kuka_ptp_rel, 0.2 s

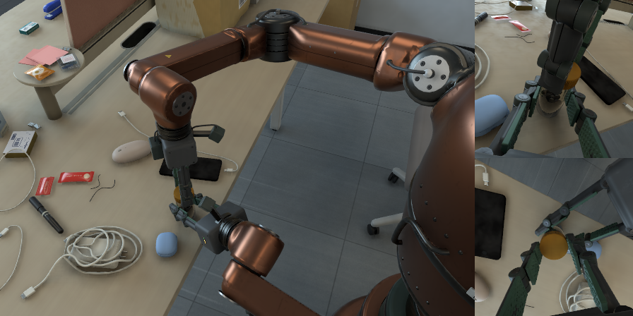R joints 36 75 -21 97 -101 98 27, 515 -423 102, 0 0 -100, 6 100 0, 43. L joints 45 -12 -41 64 -136 36 -29, 515 -423 44, 28 -86 -42, -95 -31 0, 39. Torso joints 321. Camera 633 144 813, -27 -62 -73, -92 40 0

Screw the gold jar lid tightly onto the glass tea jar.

R: PTP_REL {A1 -0.07, A2 -0.89, A3 0.75, A4 -0.06, A5 -0.92, A6 1.08, A7 21.69}
R: GRIP(34.4)
L: PTP_REL {A1 0.00, A2 0.00, A3 0.00, A4 -0.04, A5 0.04, A6 -0.02, A7 -0.05}
L: GRIP(29.7)
